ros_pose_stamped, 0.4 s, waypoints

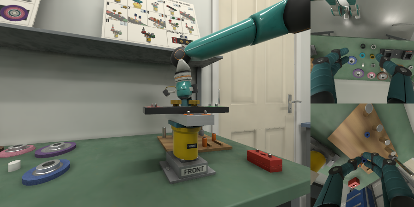R 515 -261 91, 1 -12 -99, 73 -67 9, 2, tips 0 -9 145, 12 9 146, -12 11 146. L 320 210 234, 0 -1 -100, 4 100 -1, 64, tips 0 41 145, 12 -40 147, -12 -40 147. Base. Head -18 0. Camera 185 -28 158, 95 -31 0, -31 -95 0
right_pose: {position: {x: 0.5147, y: -0.2613, z: 0.0907}, orientation: {x: 0.915, y: 0.400, z: -0.023, w: 0.058}}
right_gripper: {position: 0.0024}
right_thumb: {thumb_x: 0.0000, thumb_y: -0.0092, thumb_z: 0.1452}
right_index: {index_x: 0.0115, index_y: 0.0094, index_z: 0.1460}
right_middle: {middle_x: -0.0115, middle_y: 0.0112, middle_z: 0.1463}
left_pose: {position: {x: 0.3202, y: 0.2100, z: 0.2335}, orientation: {x: 0.021, y: 1.000, z: -0.005, w: 0.002}}
left_gripper: {position: 0.0639}
left_thumb: {thumb_x: 0.0000, thumb_y: 0.0411, thumb_z: 0.1452}
left_index: {index_x: 0.0115, index_y: -0.0399, index_z: 0.1465}
left_middle: {middle_x: -0.0115, middle_y: -0.0399, middle_z: 0.1466}
base: {forward: 0.0000, left: 0.0000, turn_left: 0.000}
head: {pan: -0.315, tilt: 0.001}

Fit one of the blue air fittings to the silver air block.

right_pose: {position: {x: 0.5018, y: -0.2823, z: 0.1344}, orientation: {x: 0.752, y: 0.656, z: 0.000, w: 0.064}}
right_gripper: {position: 0.0000}
right_thumb: {thumb_x: 0.0000, thumb_y: 0.0026, thumb_z: 0.1394}
right_index: {index_x: 0.0115, index_y: 0.0004, index_z: 0.1420}
right_middle: {middle_x: -0.0115, middle_y: 0.0005, middle_z: 0.1416}
left_pose: {position: {x: 0.3201, y: 0.2101, z: 0.2334}, orientation: {x: 0.021, y: 1.000, z: -0.005, w: 0.002}}
left_thumb: {thumb_x: 0.0000, thumb_y: 0.0409, thumb_z: 0.1452}
left_index: {index_x: 0.0115, index_y: -0.0394, index_z: 0.1465}
left_middle: {middle_x: -0.0115, middle_y: -0.0393, middle_z: 0.1466}
base: {forward: -0.0001, left: 0.0002, turn_left: 0.000}
head: {pan: -0.313, tilt: 0.001}
